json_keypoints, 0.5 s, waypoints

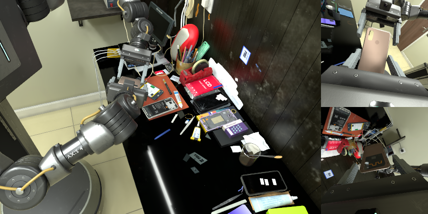R 421 261 280, -40 83 -39, -92 -34 21, 100. L 396 313 255, 25 -89 -38, -91 -34 21, 75. Camera 763 -273 879, -25 61 -75, 91 42 4
{"right": {"points": [468.4, 160.8, 326.4, 475.5, 281.1, 267.5, 365.9, 240.2, 292.3]}, "left": {"points": [366.5, 420.1, 299.7, 352.8, 296.6, 264.7, 439.9, 329.4, 244.3]}}

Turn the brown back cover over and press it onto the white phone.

{"right": {"points": [493.4, 90.1, 357.3, 500.3, 210.4, 298.4, 390.7, 169.3, 323.1]}, "left": {"points": [364.9, 419.8, 297.1, 359.1, 297.5, 257.8, 439.8, 336.2, 234.4]}}
